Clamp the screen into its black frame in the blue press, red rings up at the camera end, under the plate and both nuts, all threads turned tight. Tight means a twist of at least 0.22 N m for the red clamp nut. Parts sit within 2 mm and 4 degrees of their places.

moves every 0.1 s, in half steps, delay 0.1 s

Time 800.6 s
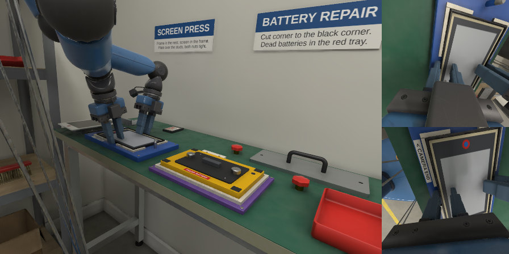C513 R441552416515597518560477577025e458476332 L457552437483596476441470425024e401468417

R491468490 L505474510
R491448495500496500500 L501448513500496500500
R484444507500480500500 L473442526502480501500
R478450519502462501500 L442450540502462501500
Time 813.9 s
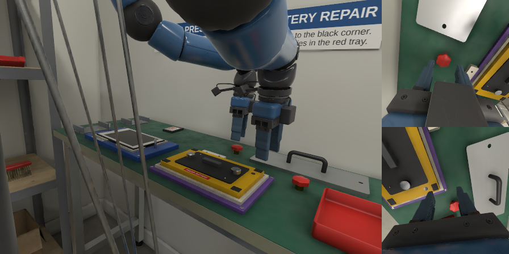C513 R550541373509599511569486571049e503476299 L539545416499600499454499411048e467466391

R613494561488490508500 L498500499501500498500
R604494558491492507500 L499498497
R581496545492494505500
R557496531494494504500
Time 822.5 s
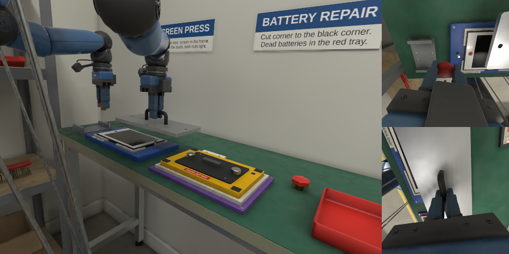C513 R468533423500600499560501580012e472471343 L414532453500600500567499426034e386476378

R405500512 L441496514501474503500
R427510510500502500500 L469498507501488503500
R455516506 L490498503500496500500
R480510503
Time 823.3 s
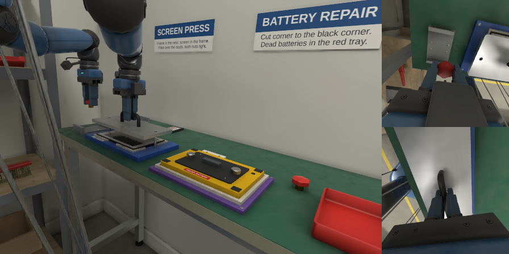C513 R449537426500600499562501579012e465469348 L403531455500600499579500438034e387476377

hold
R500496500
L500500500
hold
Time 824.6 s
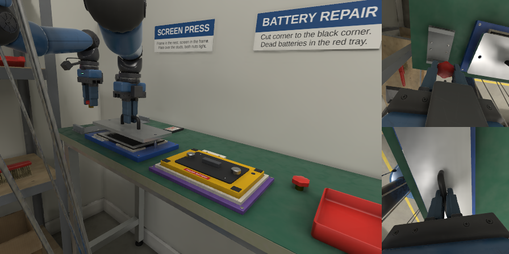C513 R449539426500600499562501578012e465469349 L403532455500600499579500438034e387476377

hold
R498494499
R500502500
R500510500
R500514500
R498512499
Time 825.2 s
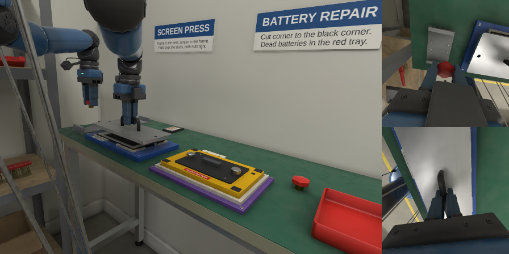C513 R449541426500600499562501578012e465469349 L403532455500600499579500438034e387476377

R498512499
R501512498
R501506498
hold
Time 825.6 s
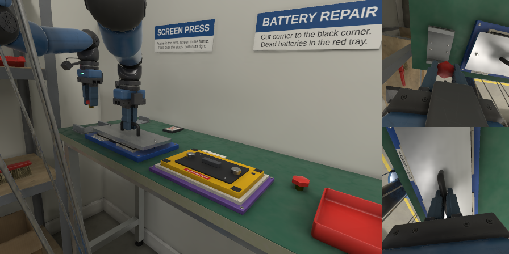C513 R449546426500600499562501578012e465468350 L403532455500600499579500438034e387476377

hold
R498502499500500500536
hold
hold
hold
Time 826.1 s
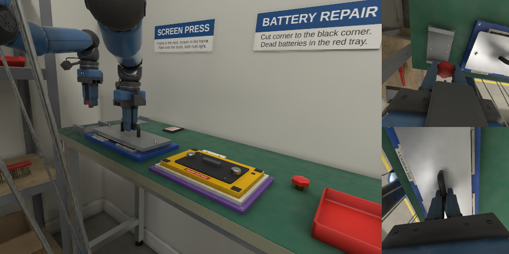C513 R449546426500600499562501578012e465468351 L403531455500600500579500438034e387476377

hold
R501500498
hold
hold
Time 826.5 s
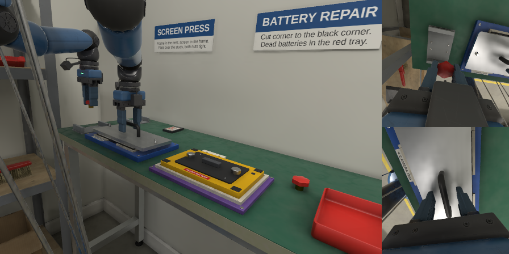C513 R449546426500600499562501578048e465468351 L403532455500600499579500438034e387476377

R501482498
R503452499
R522436487500486500500
R557440470500462500500
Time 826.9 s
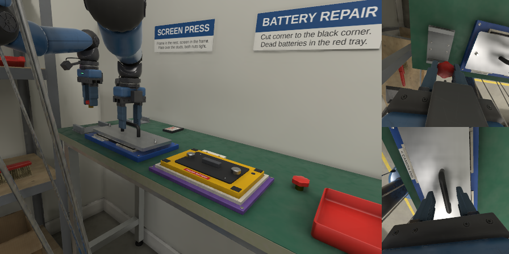C513 R449541426500600499562501578048e465469349 L403532455500600500579500438034e387476377

R587460452500442500500
R606482443500430500500
R613498437500426500500
R613502437498424499500
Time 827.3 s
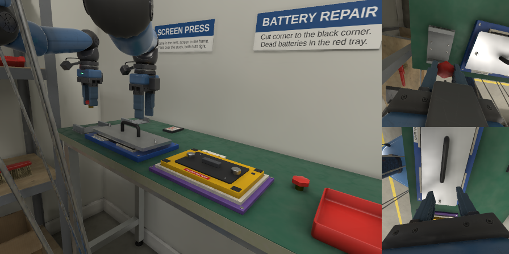C513 R466532417500600500528500596048e471473338 L403532455500600499579500438034e387476377

R612502438499424497500
R613502441501424498500
R612504438501424498500
R612502438499424497500
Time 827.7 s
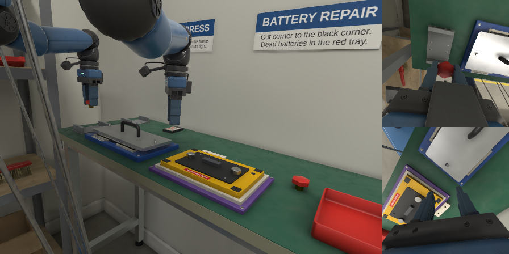C513 R490532404500600500472500596048e474475326 L403532455500600500579500438034e387476377

R614502439498426499500
R614502439498426499500
R614502439501424498500
R612502438501424498500
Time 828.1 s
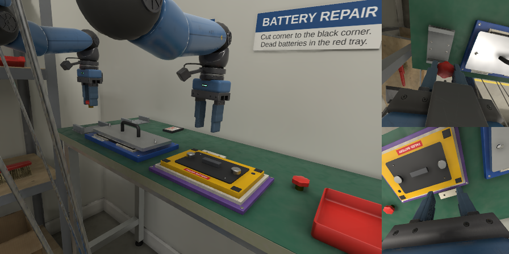C513 R514533391499600500425499567048e476475321 L403531455500600500579500438034e387476377

R612502438499424497500
R614502439499424497500
R614502439499424497500
R614502439498426499500
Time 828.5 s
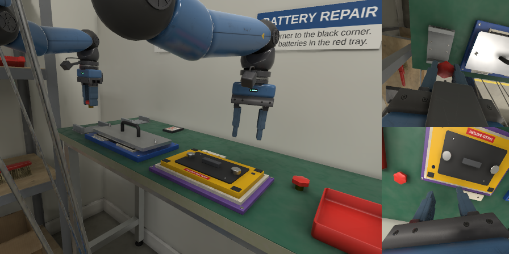C513 R538533378499600501401499516048e481475323 L403531455500600500579500438034e387476377

R606516443498430499500
R595540449499436497500
R571554461499454497500
R537556478501476498500
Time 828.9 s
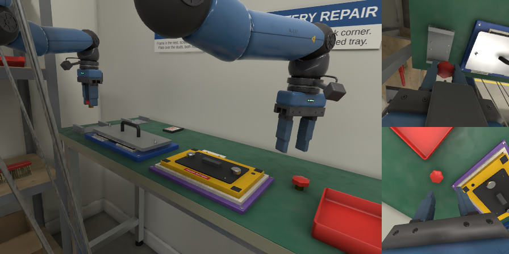C513 R561537366499600500407499464048e492473326 L403531455500600500579500438034e387476377

R512542492501490498500
R503520499
hold
hold
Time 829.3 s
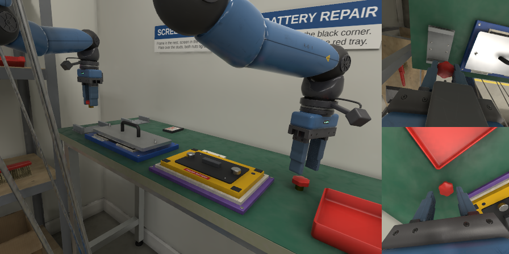C513 R566546363500600500411500454048e496472327 L403531455500600500579500438034e387476377

hold
hold
hold
R500500500
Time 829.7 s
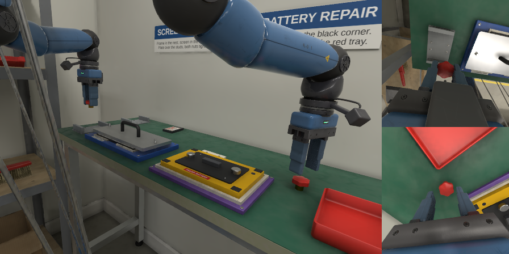C513 R566546363500600500411500454048e496472327 L403531455500600500579500438034e387476377

R502500501
hold
hold
hold
R497520497
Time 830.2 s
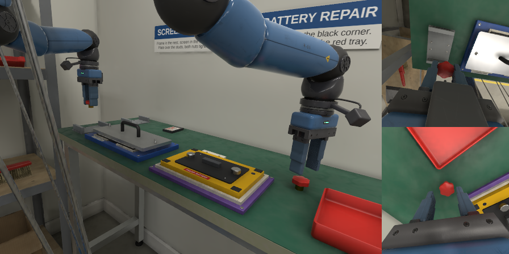C513 R566546363500600500411500454048e496472327 L403531455500600500579500438034e387476377

R493542495497500501500
R495546496
R498536499500500500500
R498520499
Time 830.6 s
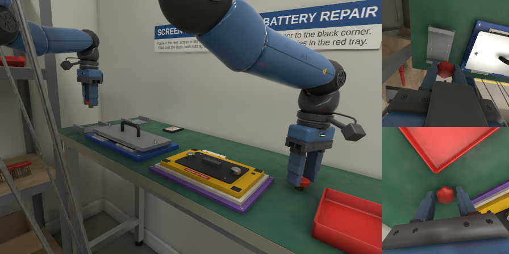C513 R565554363500600499411499454048e498471328 L403531455500600500579500438034e387476377

hold
hold
hold
R500500500
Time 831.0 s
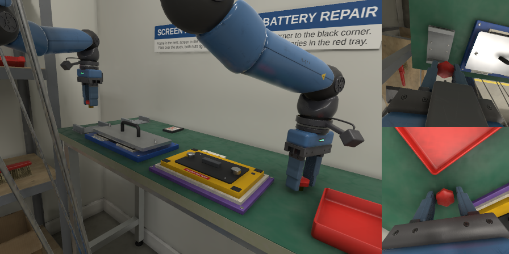C513 R565556363500600499411499454048e498471328 L403531455500600500579500438034e387476377

hold
R500500500500500500460
R500500500500500500460
R500500500500500500460
R500498500500500500461
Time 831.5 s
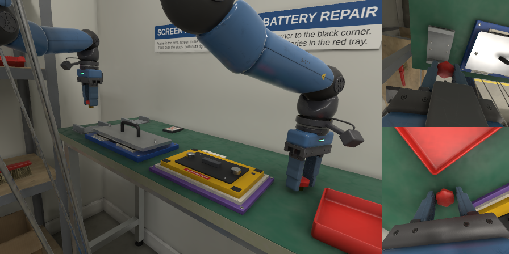C513 R565556363500600499411499454040e498471328 L403531455500600500579500438034e387476377

hold
hold
R500490500
R500474500
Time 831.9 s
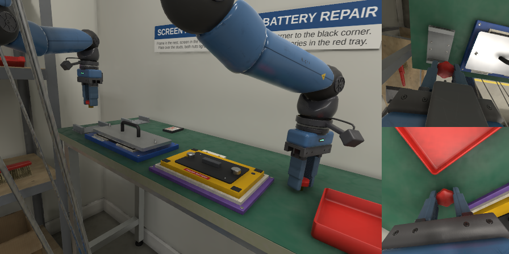C513 R565556363500600499411499454035e498471328 L403531455500600500579500438034e387476377

R498454499
R497438501
R494438504
R487450506500500500500
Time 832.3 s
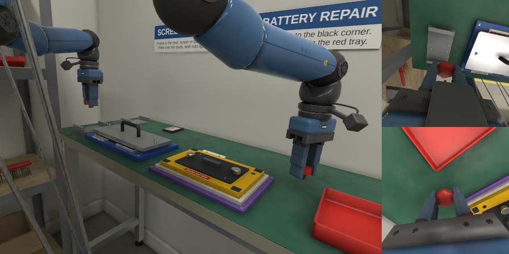C513 R565546363500600499411500454035e496472327 L403531455500600500579500438034e387476377

R487470506
R494488504
hold
hold
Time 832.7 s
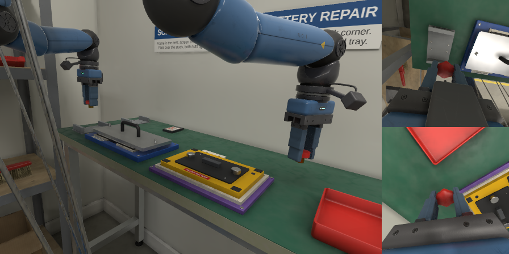C513 R563539364500600499411500454035e493473326 L403531455500600500579500438034e387476377

hold
R469498514500476500500 L506502496500474500500
R435496530500450500500 L513502494500446500500
R405498545500430500500 L518504492500422500500
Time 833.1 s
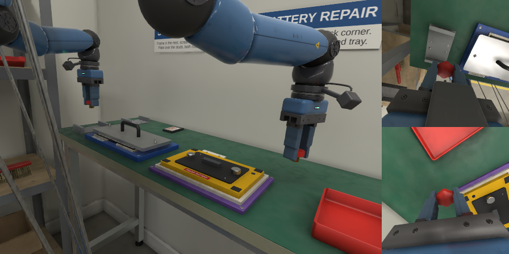C513 R558539366500600499418499443035e492473326 L404532455500600500586500450034e387476377

R391496554502416501500 L521506489500406500500
R384496556502410501500 L524506488500400500500
R381498557502408501500 L524504488501398498500
R381498557500408500500 L526504489501398498500
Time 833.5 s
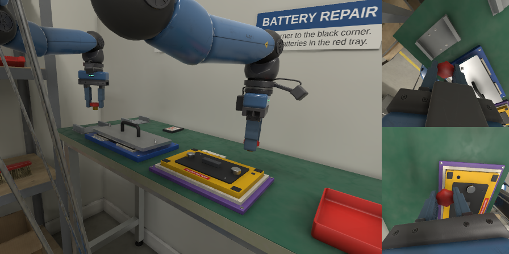C513 R535538378501600500467500406035e479475322 L409533453500600500599500517034e386476376

R381498557499408502500 L525506490500398500500
R381498557501408503500 L525506490500398500500
R382496559501408503500 L525504490500398500500
R382496559501408503500 L524506488500398500500
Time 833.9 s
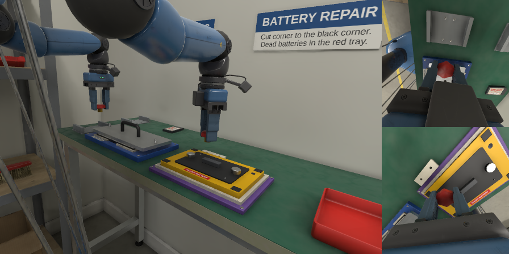C513 R509538390501600500536499407035e474476318 L414534450500600500559500581034e385476376

R382498559501408503500 L524506488500398500500
R386500556502412501500 L524506488501398498500
R391504554500418500500 L523506490501398498500
R418516541499436502500 L523508490500400500500
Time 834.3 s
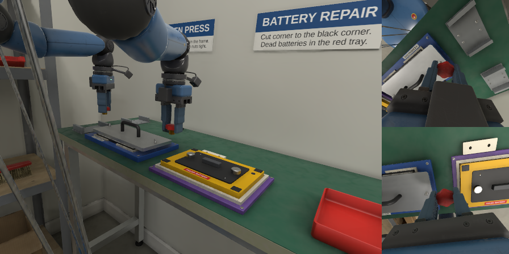C513 R484538402501600500586499450035e473475322 L420536448500600500486500599034e385476376

R449524527501460503500 L523512490500408500500
R478518513501482503500 L518520492500430500500
R494506504 L511528494500454500500
L505518498500476500500
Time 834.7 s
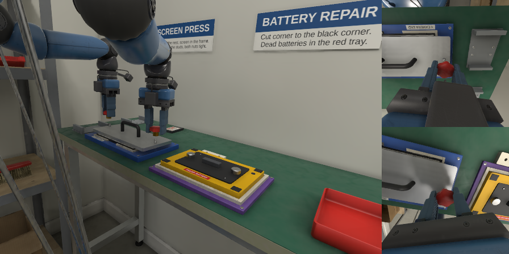C513 R474542407500600500597500474035e472475327 L424540446500600500432500574034e385476377

L501506498
hold
hold
R498504499 L499504502
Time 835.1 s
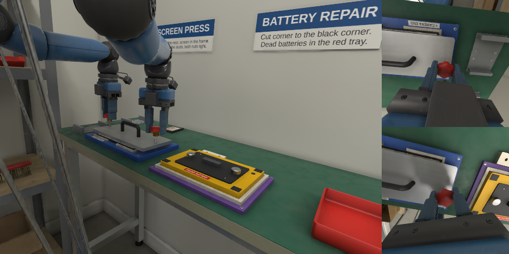C513 R474542407500600500596500474035e472475327 L424541446500600500428500569034e385476377

R498508499 L499508502
R498508499 L500508500
R500506500
L500502500
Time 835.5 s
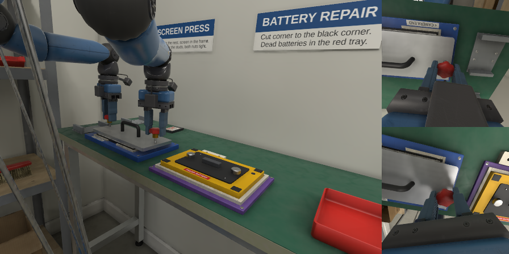C513 R474543407500600500596500474035e472475327 L424543446500600500428500569034e385476377

L500500500
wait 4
R498500499
hold
hold
hold
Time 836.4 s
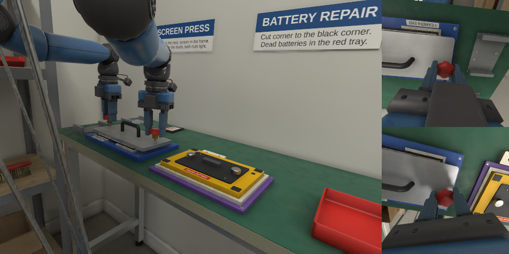C513 R474544407500600500596500474035e472475327 L424543446500600500428500569034e385476377

hold
L500500500
R501504498 L500506500
R501510498 L500510500
R500512500 L500512500
R500510500 L500512500
R500506500
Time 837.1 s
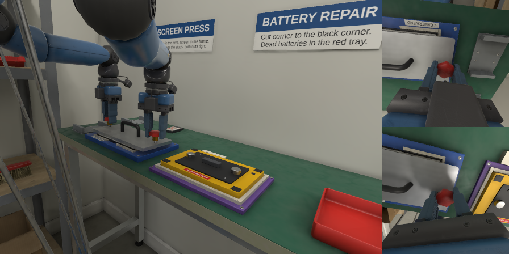C513 R474545407500600500596500474035e472475328 L424545446500600500428500569034e385476377

L500502500
hold
hold
R498500499500546500500 L500502500500546500500
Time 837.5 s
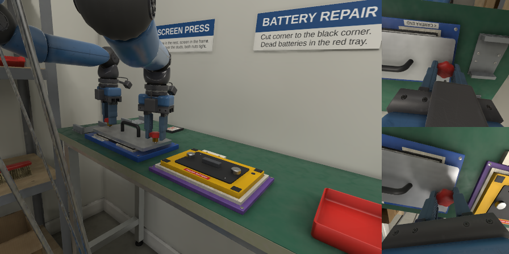C513 R474546407500600500596500474035e472475328 L424546446500600500428500569034e385476377

R498502499500592500500 L500502500500592500500
R498502499500608500500 L500502500500608500500
R498502499500610500500 L500502500500610500500
R498502499502610501500 L499502502500610500500
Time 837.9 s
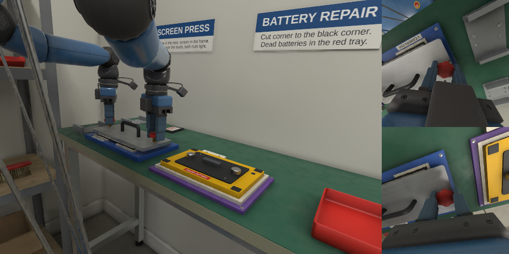C513 R474546407501600500562500421035e472475328 L424546446500600500483500599034e385476377

R498500499502610501500 L499502502500612500500
R497500501502610501500 L499502502500612500500
R497502501502610501500 L499502502500610500500
R497502501502612501500 L499502502500610500500
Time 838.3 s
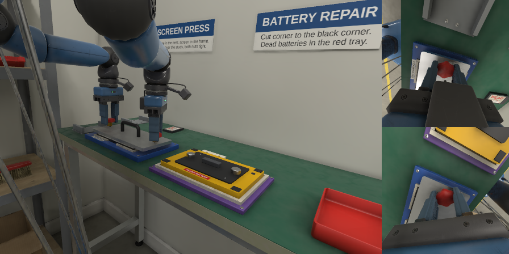C513 R474546407501600500484500401035e472475328 L424546446500600500561500579034e385476377

R497502501502612501500 L499502502500612500500
R497502501502610501500 L499502502500612500500
R499502502502610501500 L499502502500610500500
R499502504502610501500 L499502502500610500500
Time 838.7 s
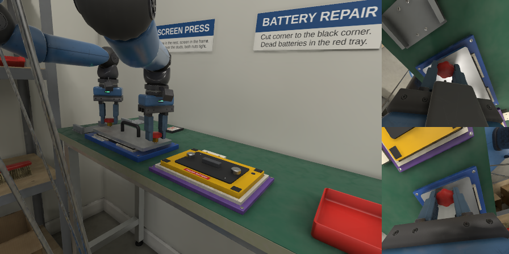C513 R474546406500600500416500445035e472475328 L424546446500600500600500508034e385476377

R499502504502612501500 L501502503500612500500
R499502504502612501500 L501502503499610502500
R499502504502610501500 L501502503500610500500
R499502504503610499500 L501502503500612500500
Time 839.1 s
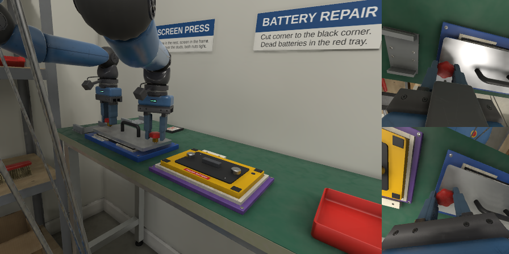C513 R474546406500600500403500525035e472475328 L424546446500600500574500433034e385476377

R499500502503610499500 L501502503499612502500
R501500503502610501500 L501502503500610500500
R501500503500610500500 L501502503500610500500
R501500503501610498500 L502502501502612501500
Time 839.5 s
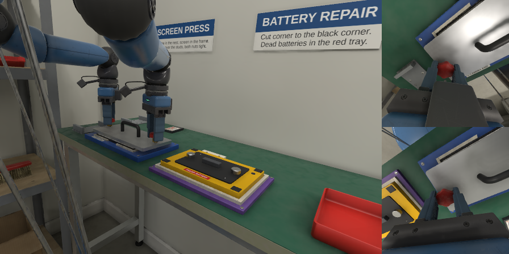C513 R474546407500600500452500588035e472475328 L424546446500600500500500400034e385476377

R501502503502610501500 L502502501500612500500
R501502503500610500500 L502502501500610500500
R502502501500610500500 L502502501500610500500
R502502501502610501500 L502502501500610500500
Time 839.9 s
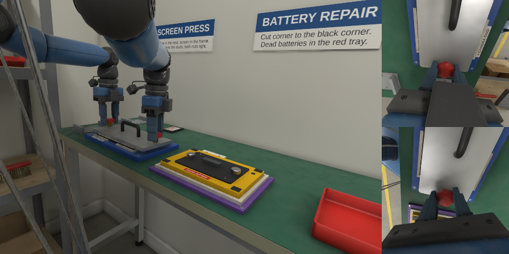C513 R474546407500600500533500594035e472475328 L424546446500600500426500432034e385476377

R502502501500610500500 L500502500500610500500
R500502500500610500500 L500502500500610500500
R500502500500602500500 L500502500500602500500
R500502500500564500500 L500502500500566500500
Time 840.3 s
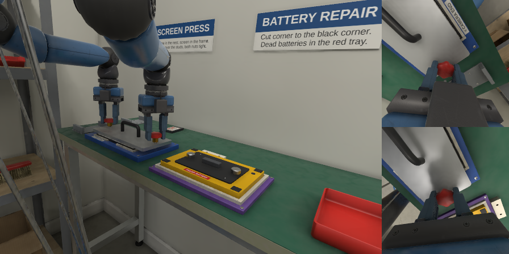C513 R474546407500600500591500540035e472475328 L424546446500600500400500507034e385476377

hold
R500500500500504500500
hold
hold
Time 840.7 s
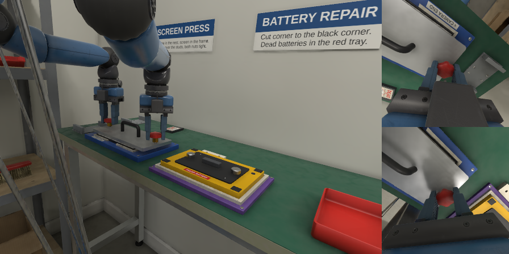C513 R474546407500600500598500522035e472475328 L424546446500600500404500527034e385476377

R500502500500498500512 L500502500500500500512
hold
R500502500500500500500
hold
hold
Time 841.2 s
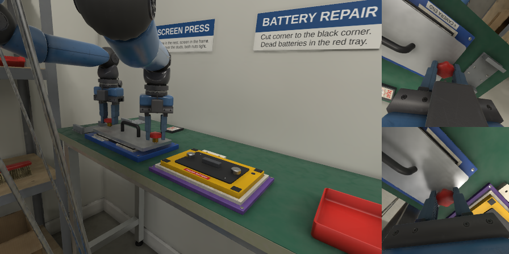C513 R474546407500600500597500522038e472475328 L424546446500600500404500527043e385476377

hold
R500498500500492500500 L500500500500492500500
R500498500500456500500 L500500500500456500500
R500498500500416500500 L500498500500416500500
